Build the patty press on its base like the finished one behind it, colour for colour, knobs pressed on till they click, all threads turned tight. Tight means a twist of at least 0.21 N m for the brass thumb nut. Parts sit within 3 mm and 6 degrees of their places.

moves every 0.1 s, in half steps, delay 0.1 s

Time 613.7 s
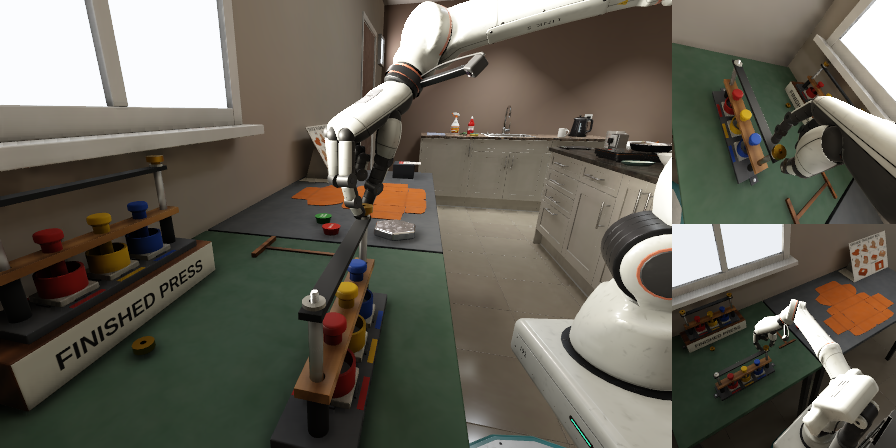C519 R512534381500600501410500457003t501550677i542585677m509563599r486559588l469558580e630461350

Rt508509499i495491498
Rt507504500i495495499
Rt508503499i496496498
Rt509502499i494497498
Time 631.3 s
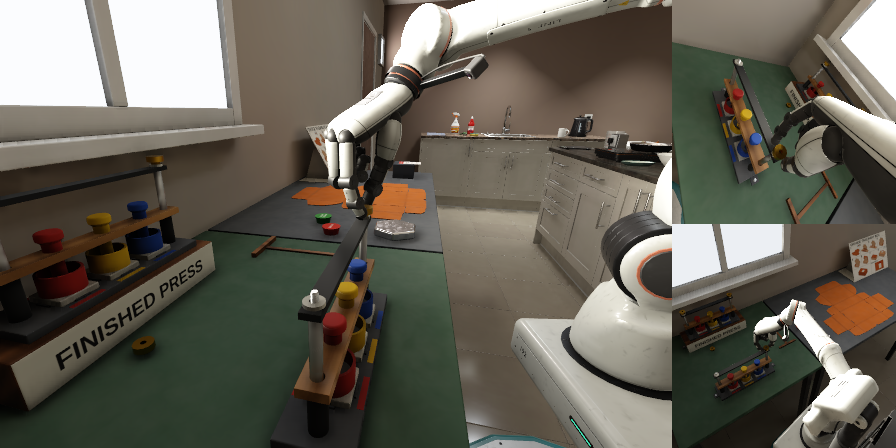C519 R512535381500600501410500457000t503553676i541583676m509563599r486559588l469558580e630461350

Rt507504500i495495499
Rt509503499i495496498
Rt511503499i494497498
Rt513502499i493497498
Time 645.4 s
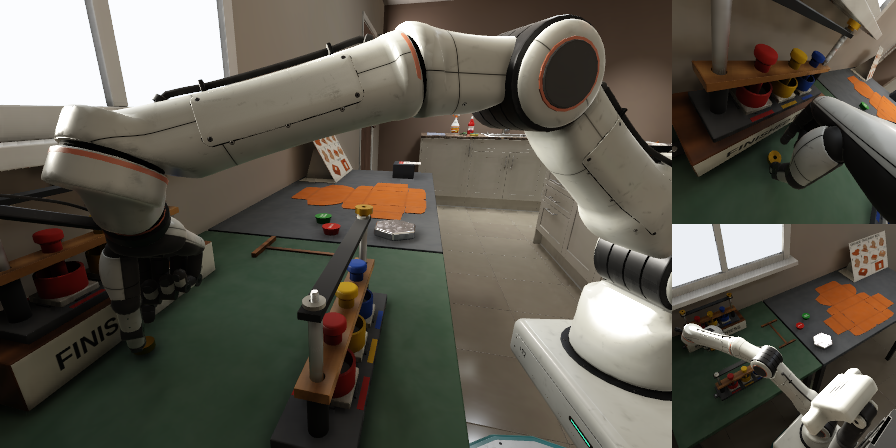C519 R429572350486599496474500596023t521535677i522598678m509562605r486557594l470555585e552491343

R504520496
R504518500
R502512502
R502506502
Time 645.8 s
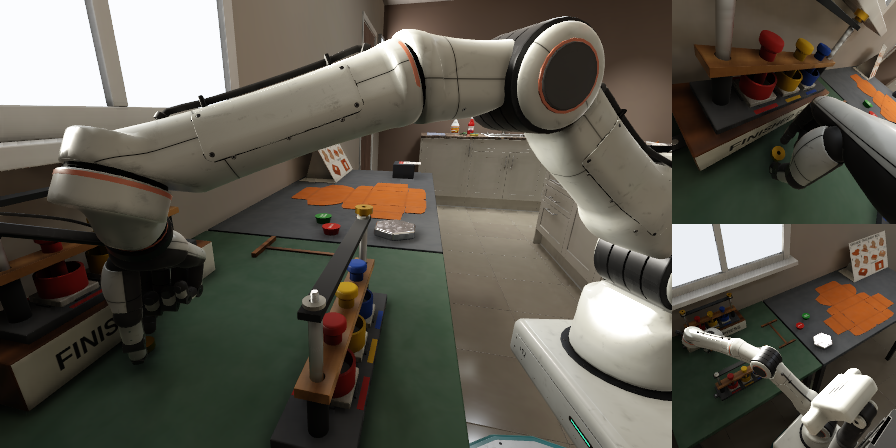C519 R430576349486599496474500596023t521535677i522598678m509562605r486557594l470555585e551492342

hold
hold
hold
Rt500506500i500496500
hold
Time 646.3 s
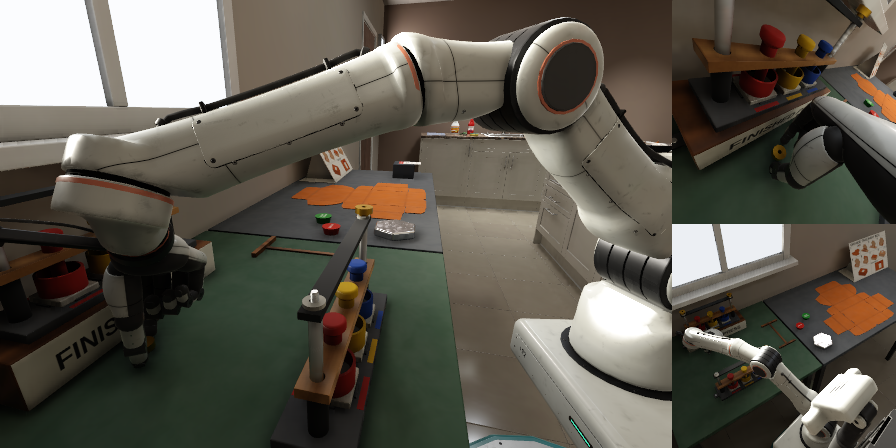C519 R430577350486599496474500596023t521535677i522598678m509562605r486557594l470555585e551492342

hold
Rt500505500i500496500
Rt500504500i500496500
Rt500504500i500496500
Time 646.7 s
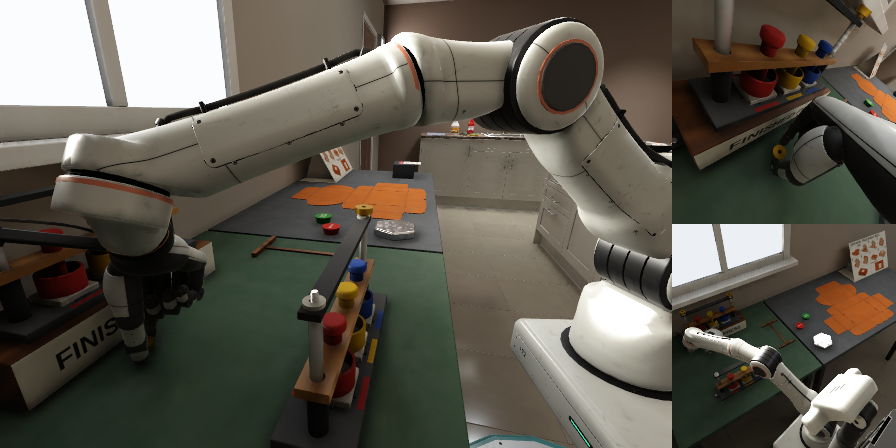C519 R430577350486599496474500596015t521542677i522594678m509562605r486557594l470555585e551492342

Rt500505500i500496500
Rt500500499i499499500
Rt500503499i500497499m500500499r500500499
Rt501507498i501493498m500500496r500500496l500501497
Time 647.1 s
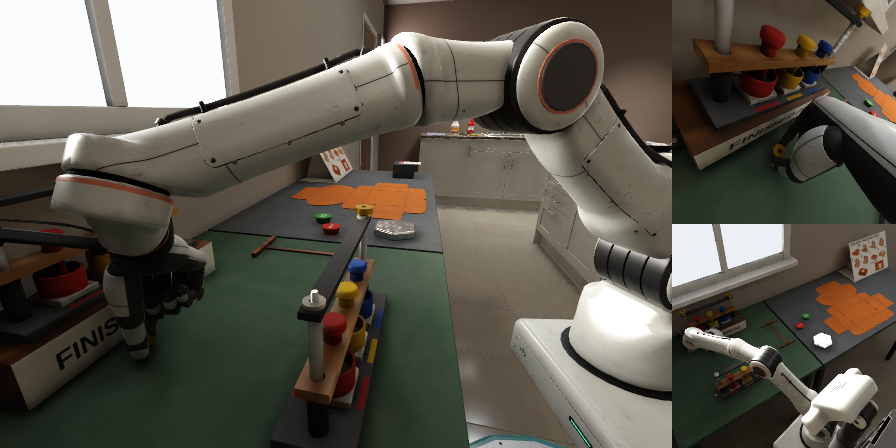C519 R430577350486599496474500596011t521544677i522591678m509562605r486557594l470555585e551492342

Rt501510497i501491497m500499495l501500496
Rm500500495r500500496l501501496
Rt501510498m500500495r500500496l501501496
Rm500500496r500500496
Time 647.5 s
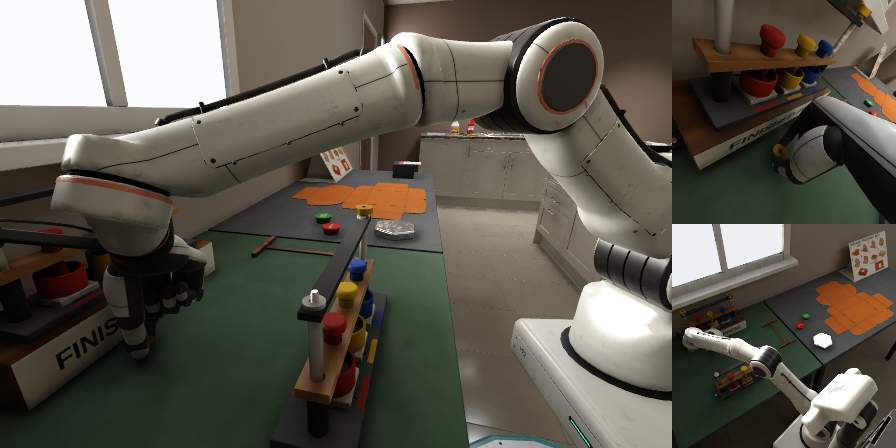C519 R430577350486599496474500596009t522546676i522590677m509562600r486557589l470556580e551492342

Rt500509498i501491498m500500496r500501496l500501497
Rm500500496r500501496l500501497
hold
R502496502m500500496r500501496l500501497
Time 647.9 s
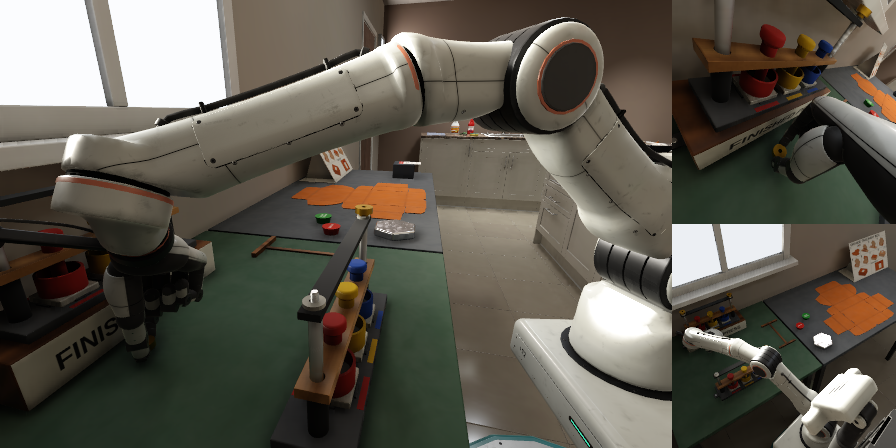C519 R430577350486599496474500596009t521546676i522590678m509562595r486558584l470558576e551492342

R502492502m500500496l500501497
R504480500500496502500
R510468497500490502500m500501497r499502498l500501498
R524456493500480500500
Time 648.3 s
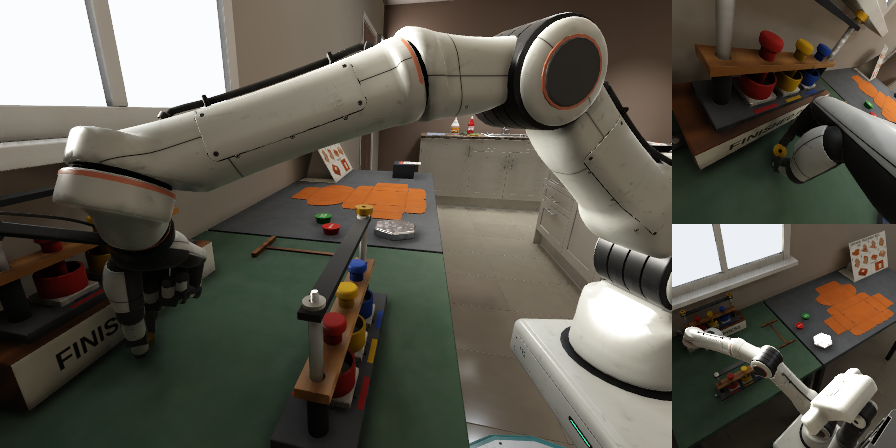C519 R430575349486599496471500596009t521546676i522590678m509562590r486559581l469559573e552491342

R539446486500466500500
R555438479500452500500
R565436474500444500500
R568436470498440498500
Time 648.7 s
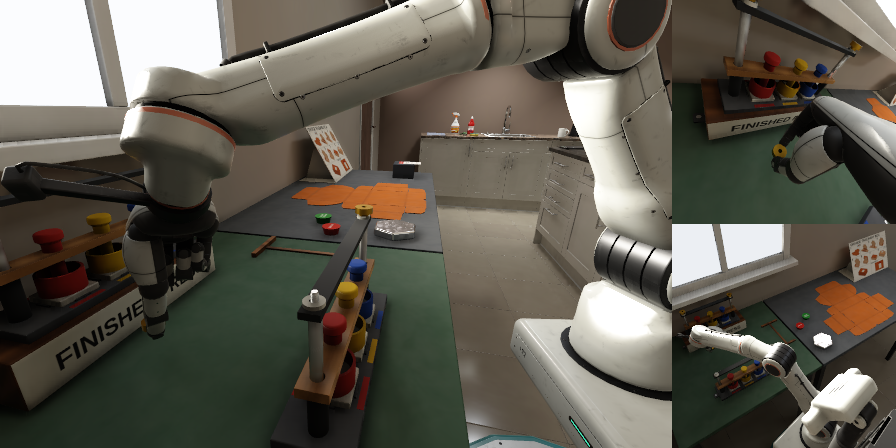C519 R439563345488599493445499583009t521546676i522590678m509563589r486560580l469560572e565478345

R570436470498436498500
R568438472498436500500
R566438470498438500500
R564442470498440498500
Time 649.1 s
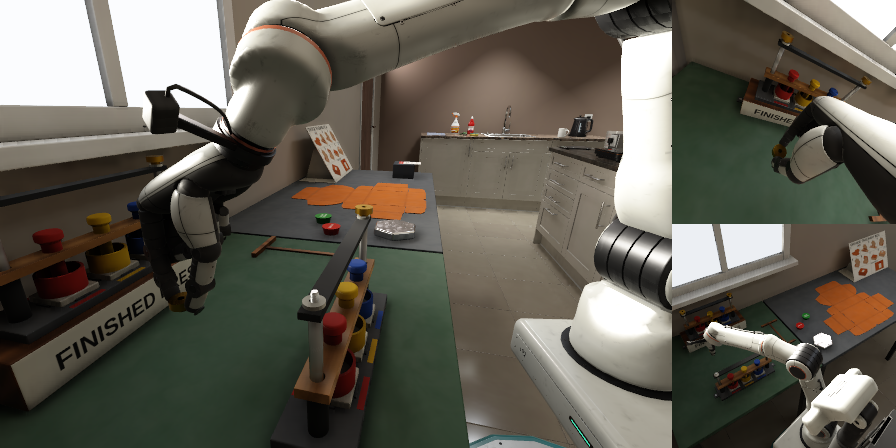C519 R454550338493599489412499548009t521546676i522590678m509563589r486560580l469560572e587466351

R560452472498444498500
R558458470498446498500
R556462470498446498500
R558464468496446498500
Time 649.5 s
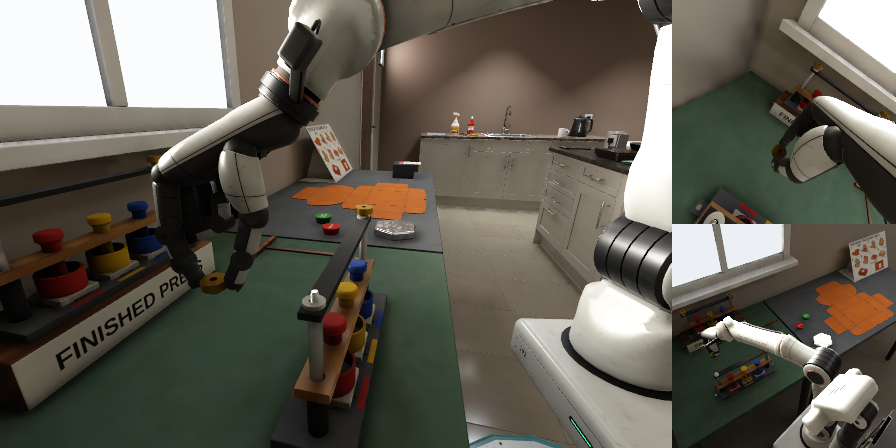C519 R467540331498599488400499508009t521546676i522590678m509563589r486560580l469560572e602462355

R558464466496444498500
R560464466496442498500
R562464464496440498500
R566464464498440498500
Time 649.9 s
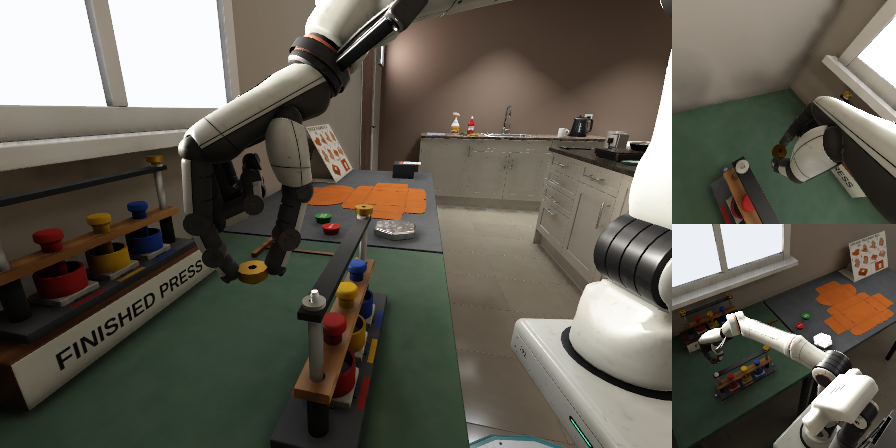C519 R479534324502599488404499471009t521546676i522590678m509563589r486560580l469560572e610461356

R560466466498444498500
R550474471496452496500
R535486480496466496500
R519498489498480496500
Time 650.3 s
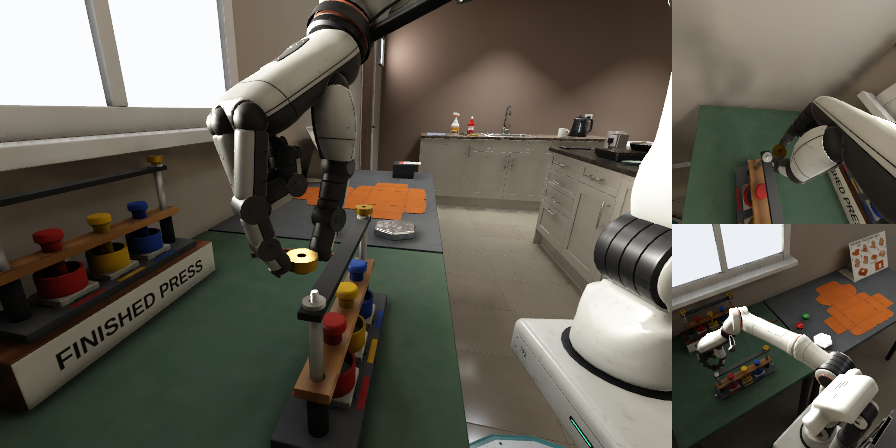C519 R492527317506599490424499435009t521546676i522590678m509563589r486560580l469560572e613460357

R510506495
R504510500
R500508502
R500504502498500498500
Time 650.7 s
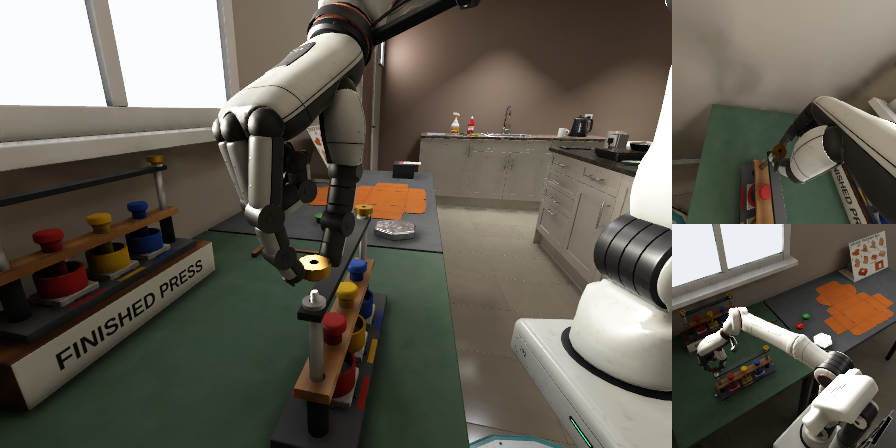C519 R494528316508599491430499429009t521546676i522590678m509563589r486560580l469560572e612460356

hold
hold
R502498500
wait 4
R502500502
R502502504
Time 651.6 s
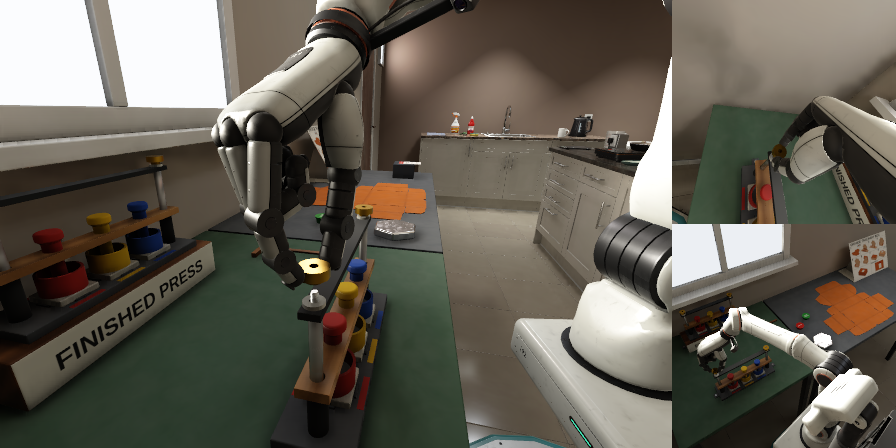C519 R494529316509599490430499429009t521546676i522590678m509563589r486560580l469560572e611460356

R502506504
R502508504500500498500
R502510502
R500510502
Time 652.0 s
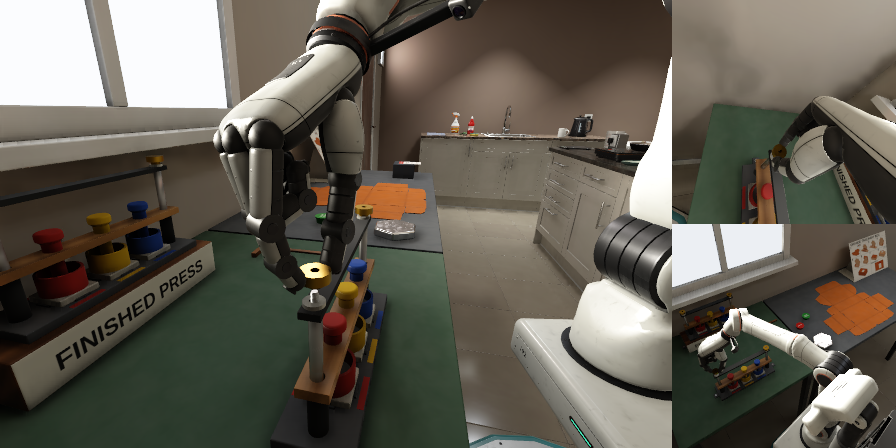C519 R495531316510599490430500429009t521546676i522590678m509563589r486560580l469560572e611460356

R502508502
R502506502
hold
R502502502
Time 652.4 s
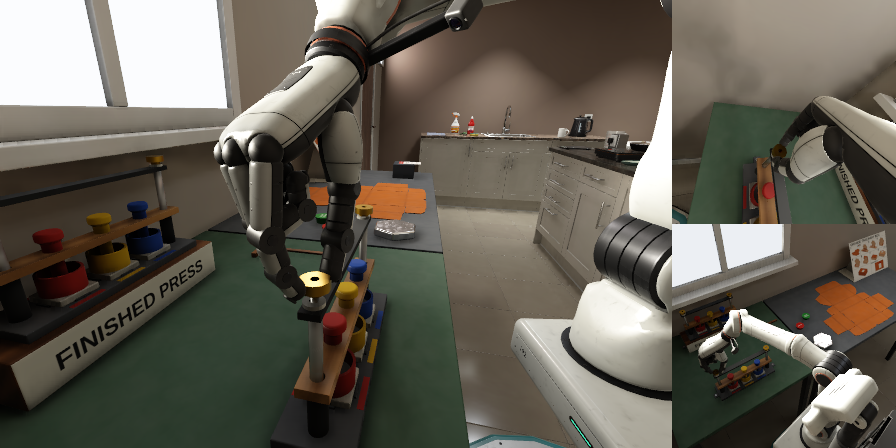C519 R494533316510599490430500429009t521546676i521591678m509563589r486560580l469560572e610461356

hold
hold
hold
R502498502500500502500
R502498502502500504500t499508498m500501500r500501499
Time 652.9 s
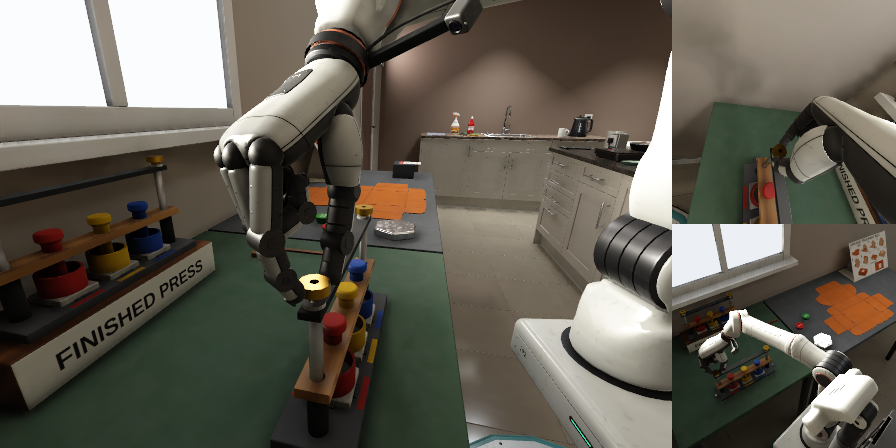C519 R494533316510599490430500429009t521546676i521591678m509563589r486560580l469560572e610461356

R504498500506500508500
R504498498511500509500
R504500498511500511500
R502500498511500511500
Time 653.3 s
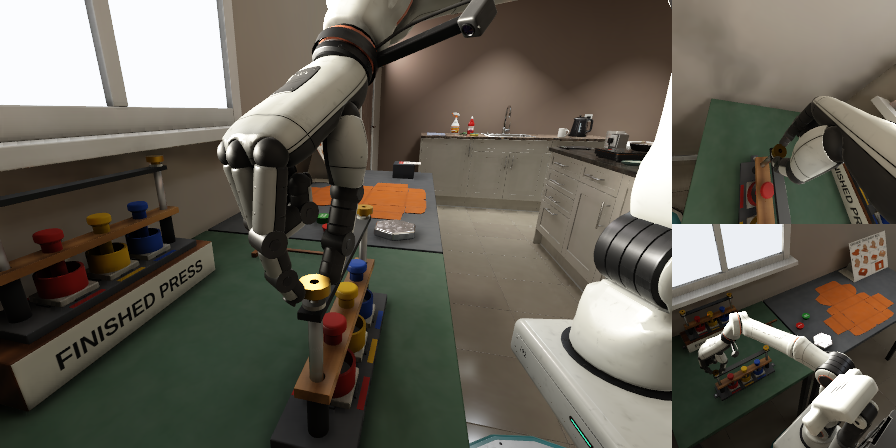C519 R494533316505600494430500429009t521546676i521591678m509564589r486561579l469560572e613460356

R502498498509498509500
R502498498504500506500
hold
hold
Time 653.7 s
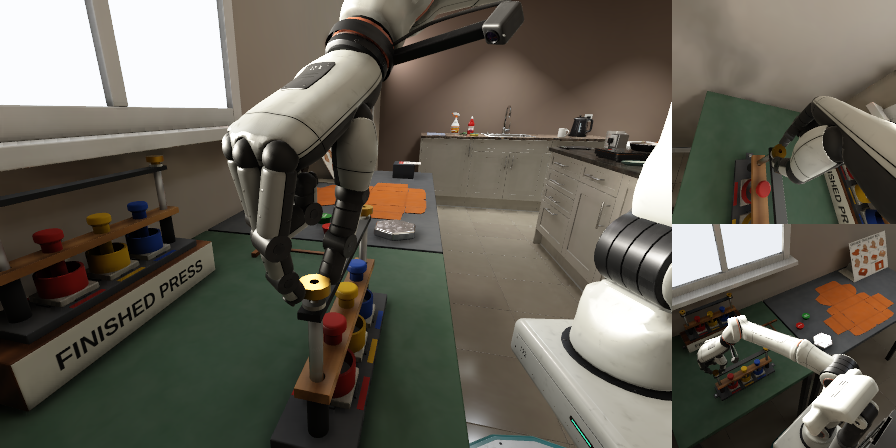C519 R494533315499600500430499429010t521546677i522590678m509564589r486561579l469560572e617460357

R500500502
hold
Rt501507498i501493498m500500501r500500501l500500501
Rt500499500i500501500m500500502r500499502l500499502
Rt499495500i500505500m500499504r500499503l501499503
Rt495496500i505504500m500499504r500499503l501499503
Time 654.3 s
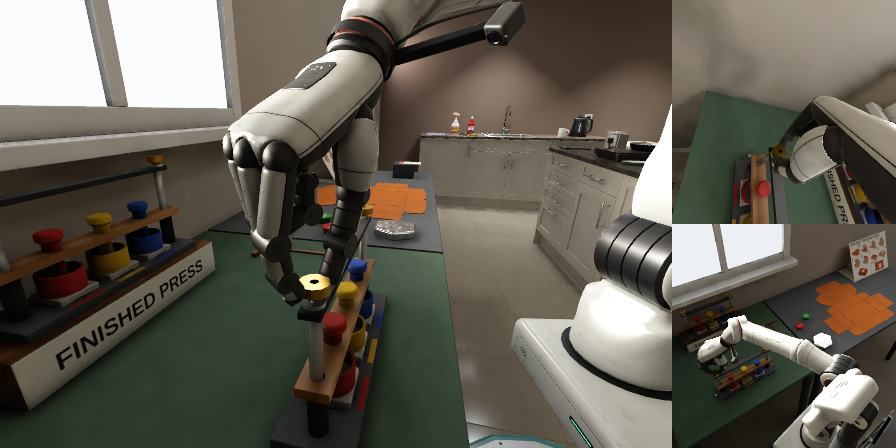C519 R494533315499600500430499429010t521545677i522590678m509564589r486561580l468560572e617460357

Rt488500500i512500500m500500504r500500503
Rt483506500i516494500m500500503l500500502
Rt484510500i514491500r500500502
Rt492510500i507491500m500500502r500499502l501500502
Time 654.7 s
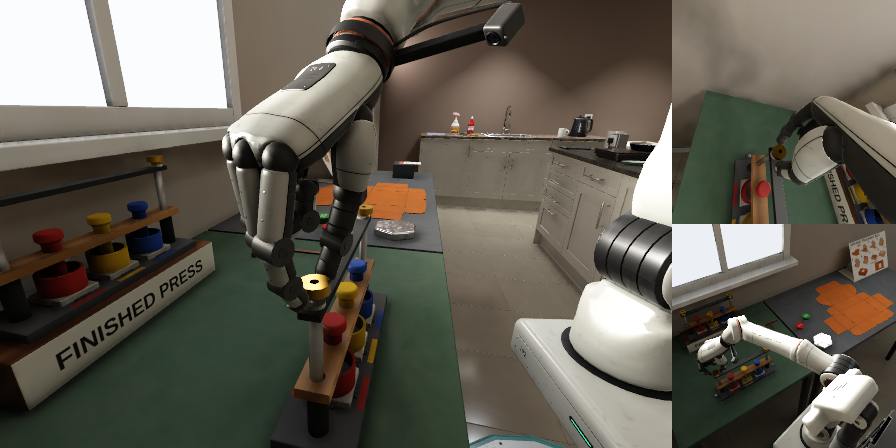C519 R494533315499600500430499429014t513542677i530593678m509563594r486560584l469558576e617460357

Rt501510500i500491499
Rt507510499i495491498m500500502
Rt509506500i495493498r500500501
hold
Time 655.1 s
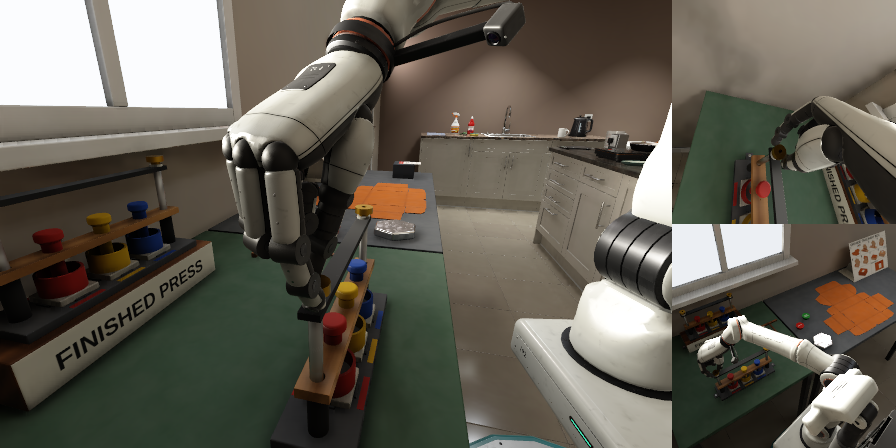C519 R494533315499600500430499429000t503555677i539583678m509563596r486559586l469558578e617460357

Rt508503499i495495498r500500501l500499501
Rt509502499i494495498m500500501
Rt511502499i493496498r500500501
Rt512503498i493495497
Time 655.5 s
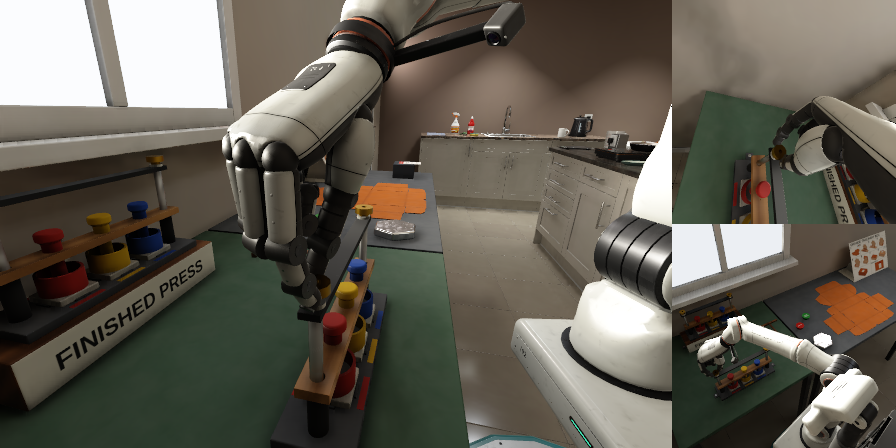C519 R494533315499600500430499429001t506552677i535585678m509563597r486559587l469558579e617460357

Rt512505498i492495497
Rt512506498i493494498
Rt511508498i494493498
Rt506500500i496501500
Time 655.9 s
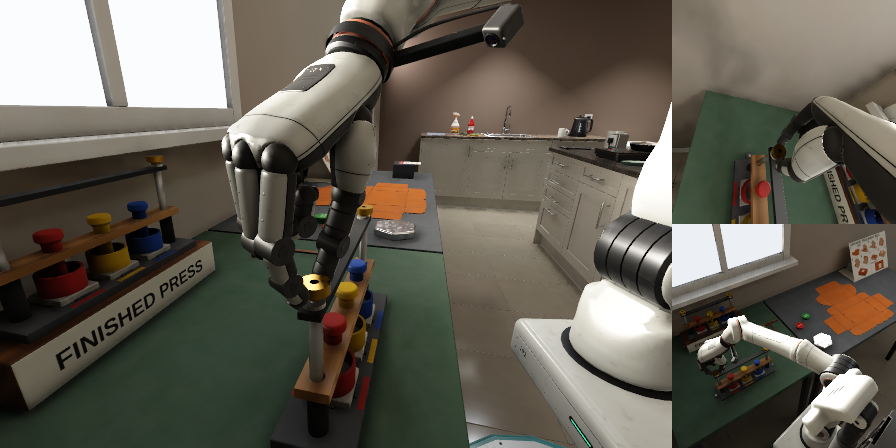C519 R494534316499600500430499429009t515546677i526589678m509563598r486559588l469557579e617460357

Rt503498500i498503500
Rt502496500i500505500
Rt499497499i502504499
Rt492500499i508501499
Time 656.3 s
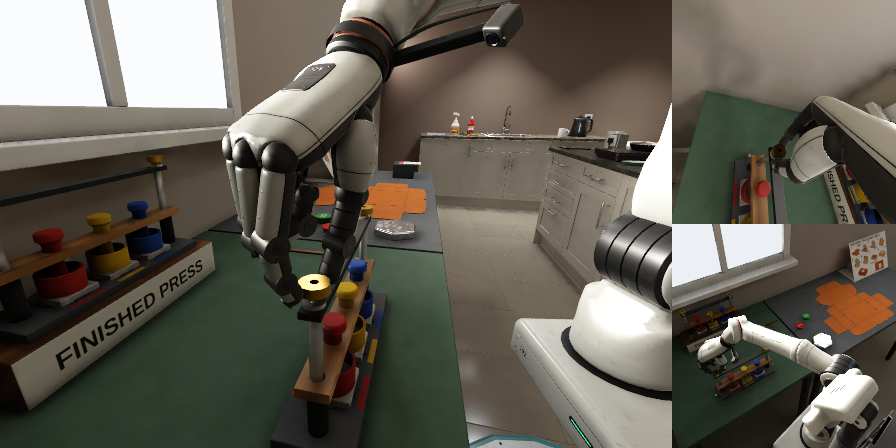C519 R494533316499600500430499429012t519544677i522592678m509563598r486559588l469557579e617460357

Rt485504500i515496500
Rt483509500i516491500
Rt489510500i511491500
Rt498510499i502491499
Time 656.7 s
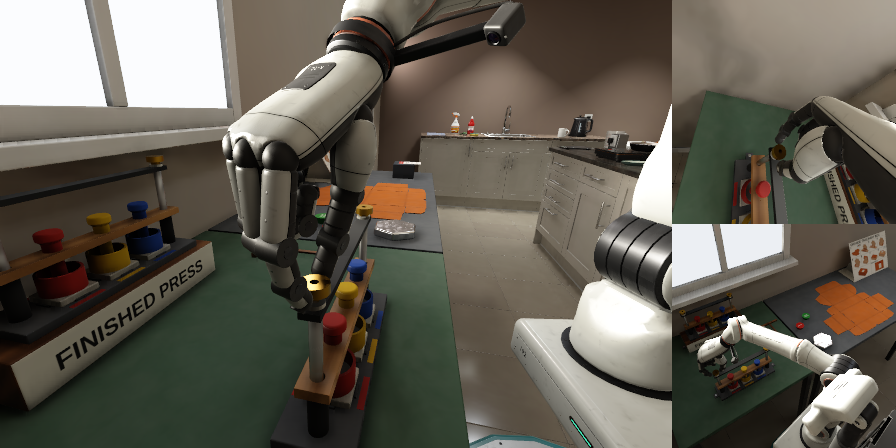C519 R494533315499600500430499429012t508544677i534592678m509563598r486559588l469557579e617460357

Rt505509500i496491499
Rt508509499i494490498
Rt508505500i495493498
Rt508504500
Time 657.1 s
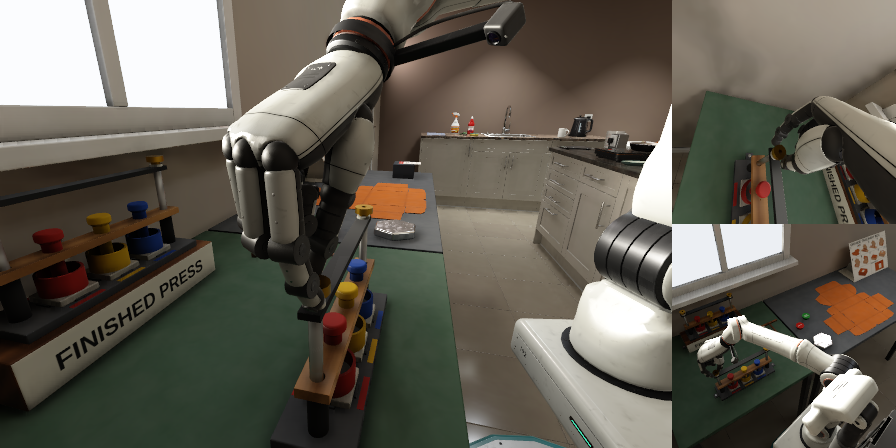C519 R494533315499600500430499429000t503554677i539583678m509563598r486559588l469557579e617460357

Rt509503500i495495498
Rt511503499i494495498
Rt512503498i492495497
R502500502t513504498i492494497
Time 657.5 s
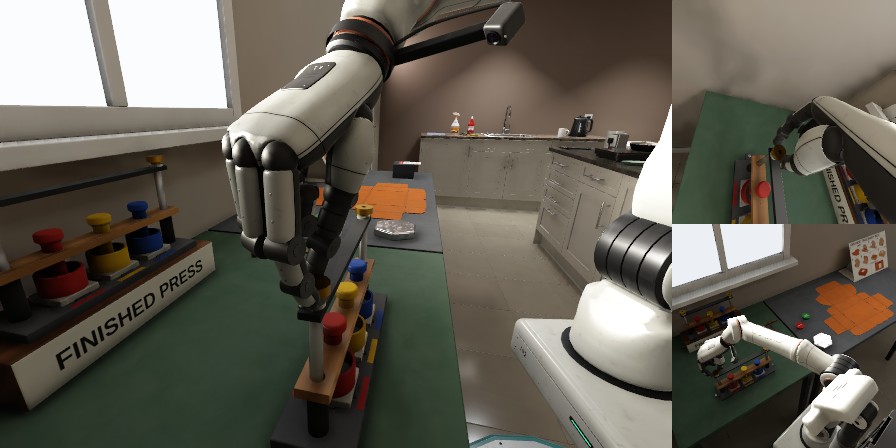C519 R494533315499600500430499429002t506551677i535586678m509563598r486559588l469557579e617460357

Rt512505498i492493497
Rt511507498i493492498
Rt510508498i496492498
Rt504499500i497501500
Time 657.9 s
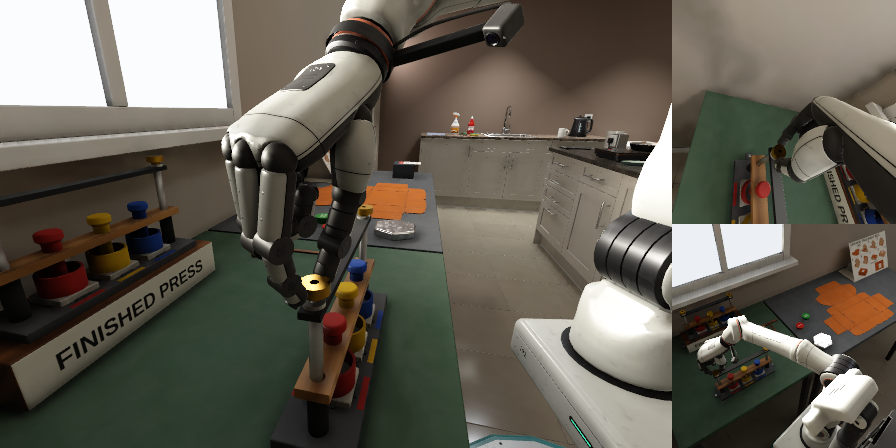C519 R494533315499600500430499429009t516546677i524590678m509563598r486559588l469557579e617460357

Rt502496499i499504499
Rt500496499i501505499
Rt495498500i506503500
Rt487502500i513498500
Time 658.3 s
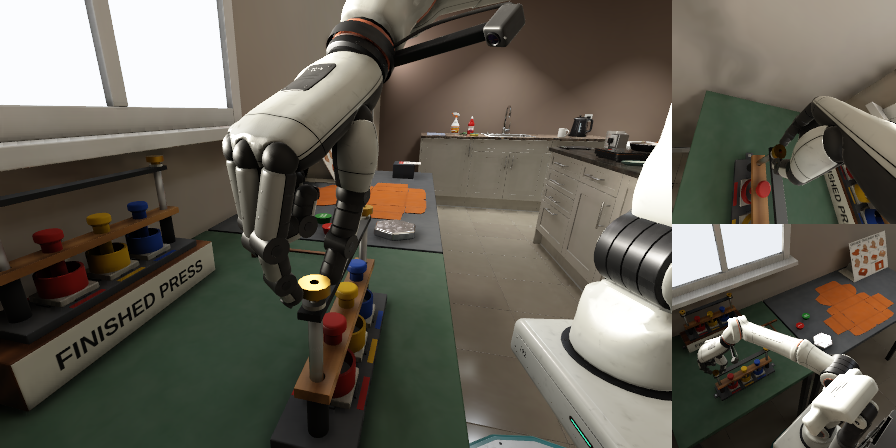C519 R494533315499600500430499429014t520543676i522593677m509563598r486559588l469557579e617460357

Rt482507500i516493500
Rt485509500i513491500
Rt494509500i505491500
Rt503510500i498491499
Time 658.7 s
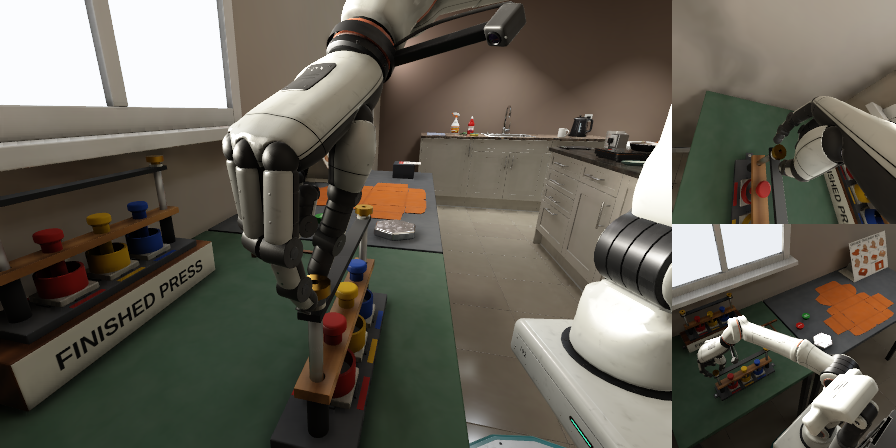C519 R494533315499600500430499429007t502547677i539588678m509563598r486559588l469557579e617460357

Rt508510499i495490498
Rt508506500i495493498
Rt507504499i496494498
Rt508503500i495495498
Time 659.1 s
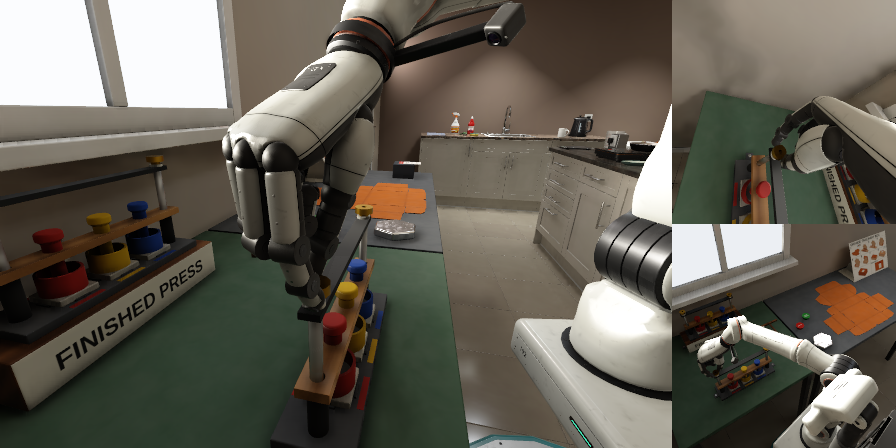C519 R494533315499600500430499429000t504554677i538583678m509563598r486559588l469557579e617460357

Rt509503499i494496498
Rt511503499i493496498
Rt512503498i492495497
Rt513505498i493495497
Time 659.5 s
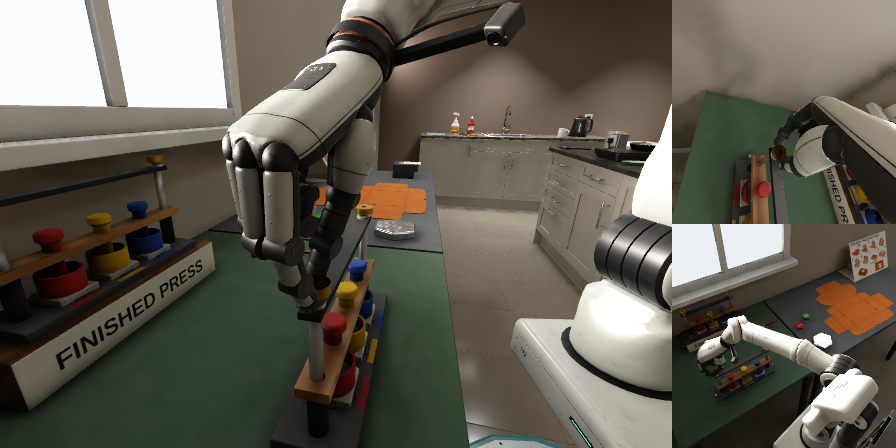C519 R494533315499600500430499429003t508550677i533586678m509563598r486559588l469557579e617460357

Rt512507497i493494497
Rt510508498i495493498
Rt505500500i496501500
Rt503497500i499503500
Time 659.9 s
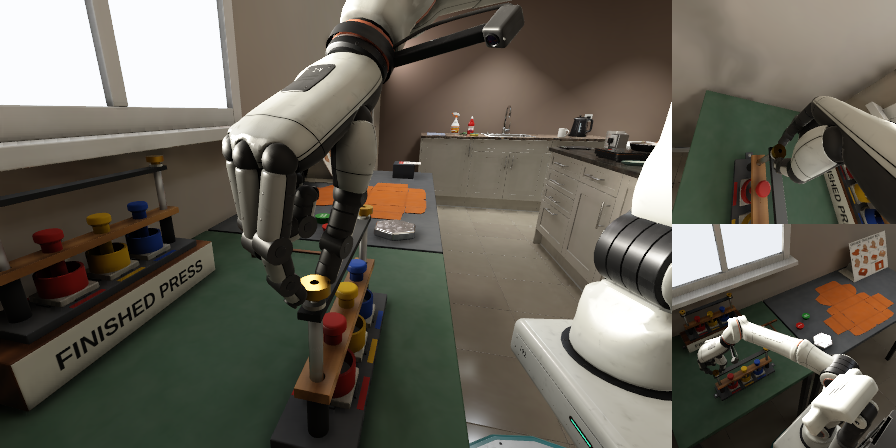C519 R494534316499600500430499429010t518545677i523589678m509563598r486559588l469557579e617460357

Rt502496500i500505500
Rt498497500i503503500
Rt490501499i510500500
Rt483506500i515495500
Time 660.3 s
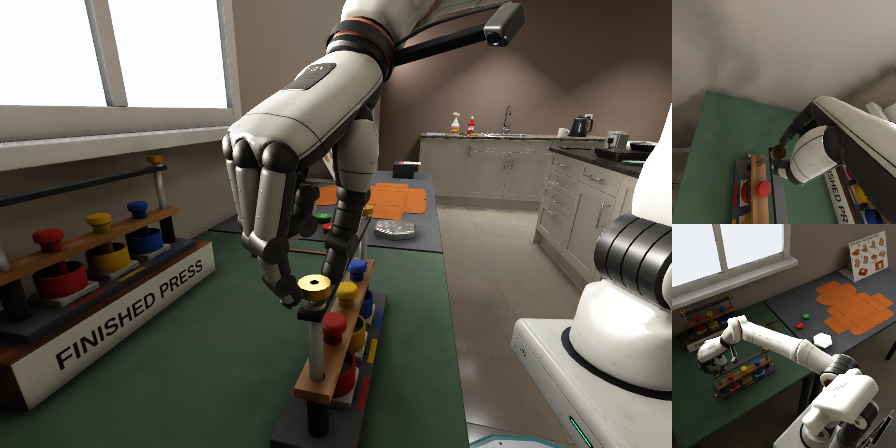C519 R494533315499600500430499429016t520541677i523594678m509563598r486559588l469557579e617460357

Rt483510500i515491500
Rt491510500i509491500
Rt500510499i501491499
Rt507510499i496491498
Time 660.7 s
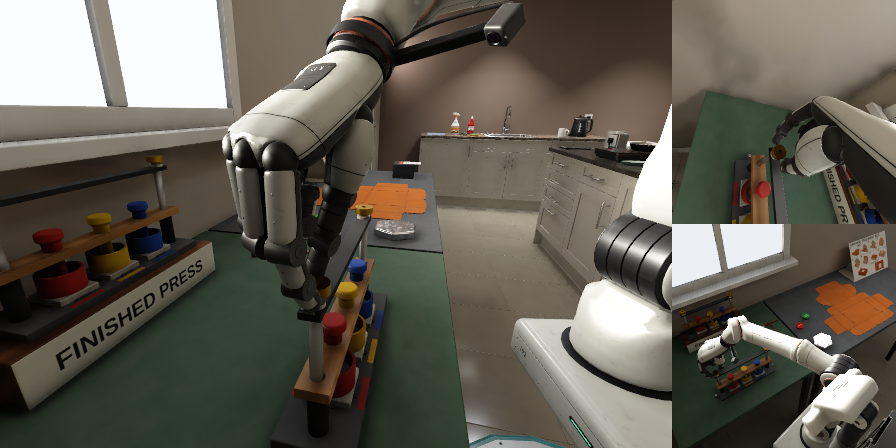C519 R494533315499600500430499429006t501548677i539587678m509563598r486559588l469557579e617460357

Rt508509499i495491498
Rt508504500i495494498
Rt508503500
Rt509503499i494495497
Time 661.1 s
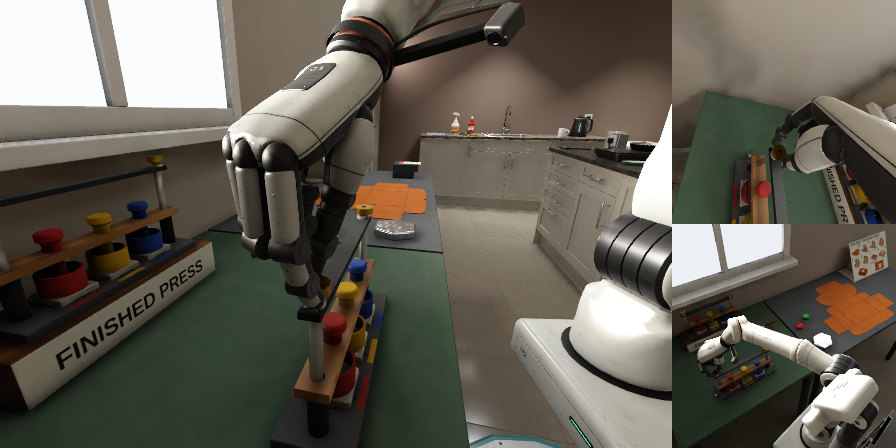C519 R494533315499600500430499429000t503554677i539583678m509563598r486559588l469557579e617460357

Rt511503499i493495498
Rt512503498i492495497
Rt513504498i492495497
Rt513506498i493493497
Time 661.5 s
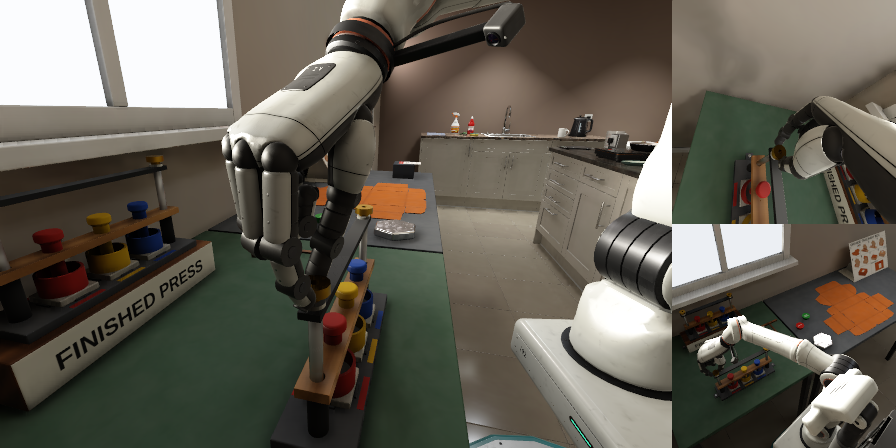C519 R494533315499600500430499429005t509549677i531588678m509563598r486559588l469557579e617460357

R502498502t511507498i494492498
Rt509508498i497492498
Rt504498500i498502500
Rt502496500i500504500
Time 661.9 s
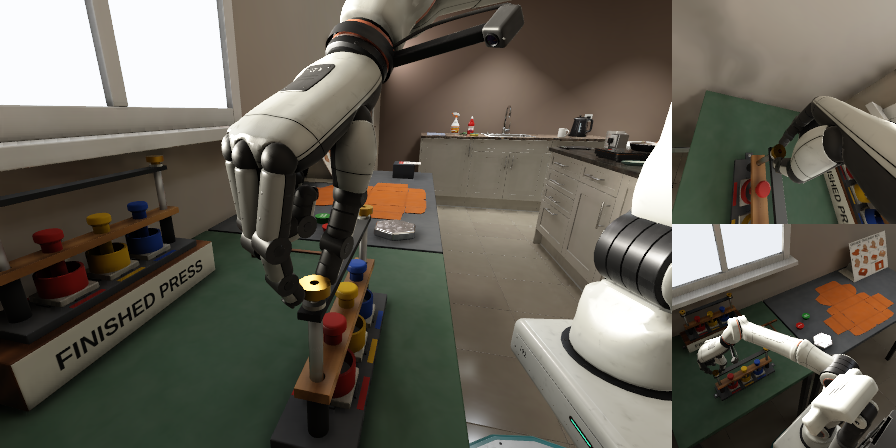C519 R494534315499600500430499429009t519545677i522590678m509563598r486559588l469557579e617460357

Rt499496500i501504500
Rt493499500i507502500
Rt485503500i513497500
Rt483508500i516492500
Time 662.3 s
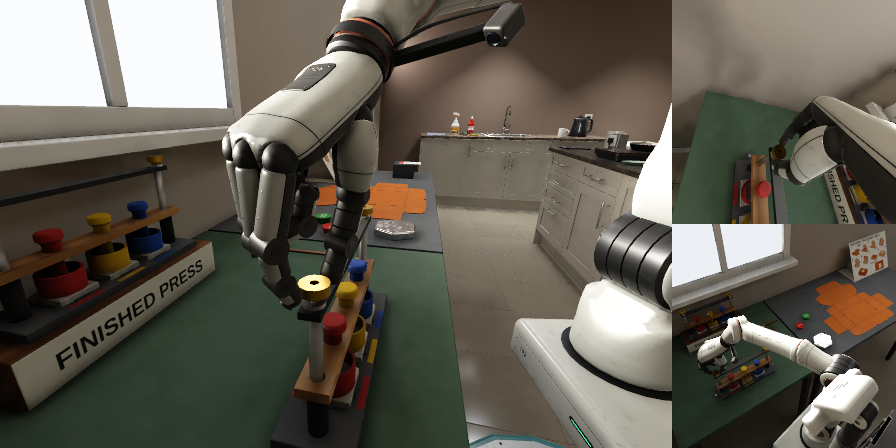C519 R494533315499600500430499429015t518542677i524594678m509563598r486559588l469557579e617460357

Rt488510499i512491499
R502500502t496510499i504491499
Rt504510499i498491498
Rt507509499i494491498
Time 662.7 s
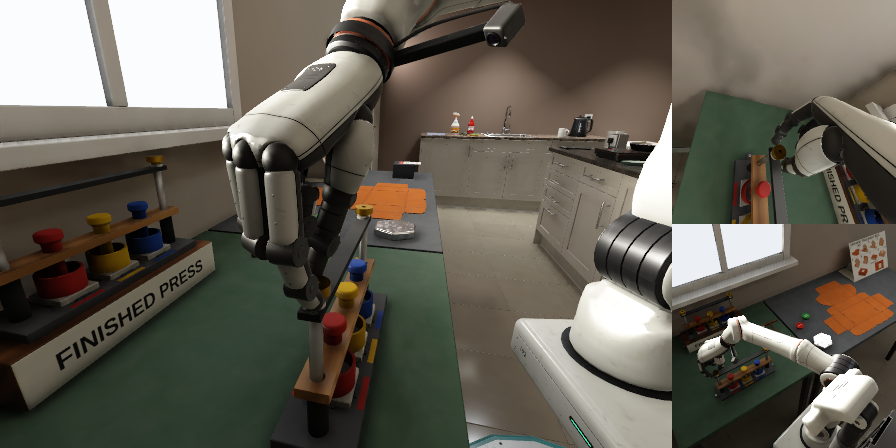C519 R494534315499600500430499429001t501551676i541584677m509563598r486559588l469557579e617460357

Rt508505500i495494498
Rt507503500
Rt508503500i495495498
Rt510503499i494495498
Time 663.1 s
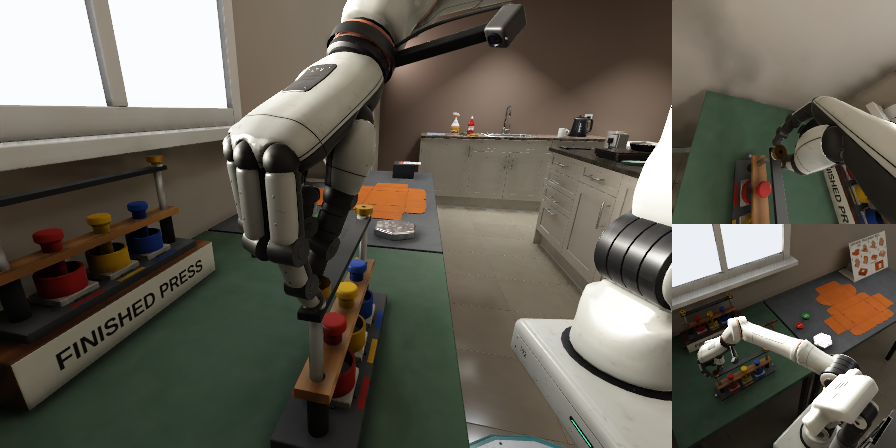C519 R495534315499600500430499429000t504554676i537583678m509563598r486559588l469557579e617460357

Rt511502499i493496498
Rt512503498i492495497
Rt512505498i492494497
Rt511507498i493493498
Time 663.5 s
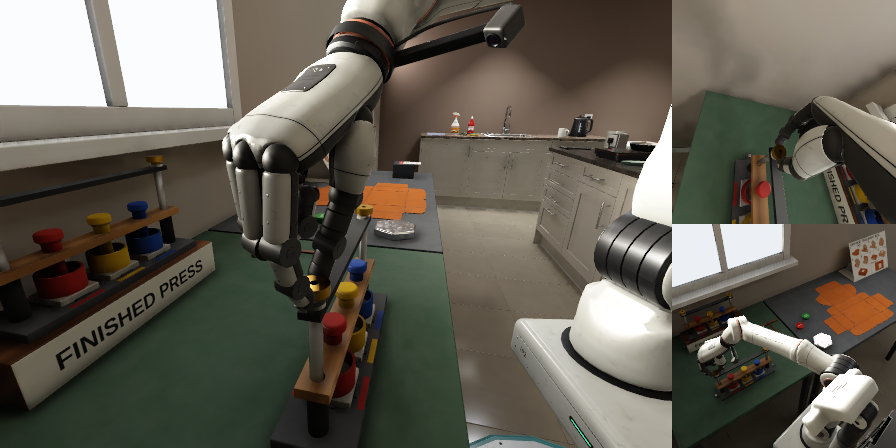C519 R494534315499600500430499429006t511548677i530588678m509563598r486559588l469557579e617460357

Rt510508498
Rt505499500i497501500
Rt503497500i499504500
Rt502496499i500505499
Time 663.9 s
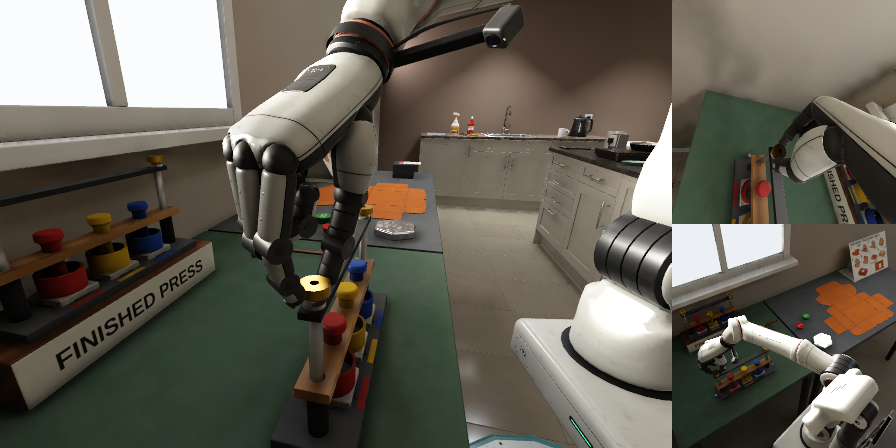C519 R494534316499600500430499429010t519545677i522590678m509563598r486559588l469557579e617460357

Rt496498499i504503499
Rt488501500i511499500
Rt483507500i516494500
Rt484510500i515491500
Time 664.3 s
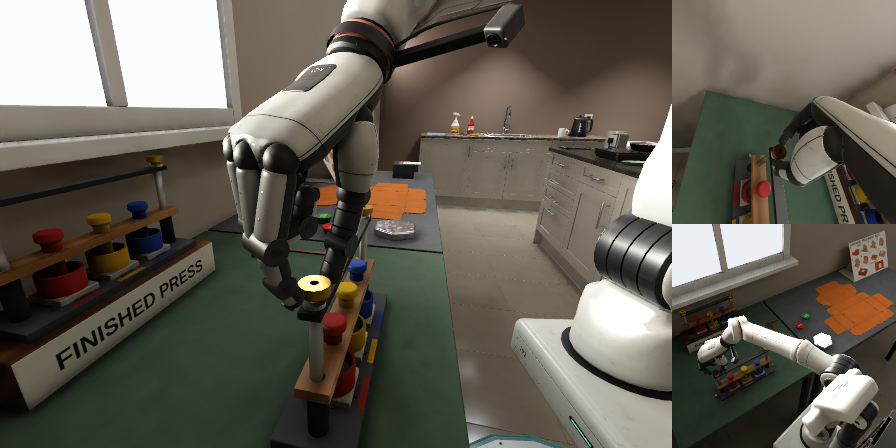C519 R494534315499600500430499429015t515541677i527594677m509563598r486559588l469557579e617460357

Rt492510500i507491500
Rt501509499i499491499
Rt508510499i495491498
Rt509506500i495493499
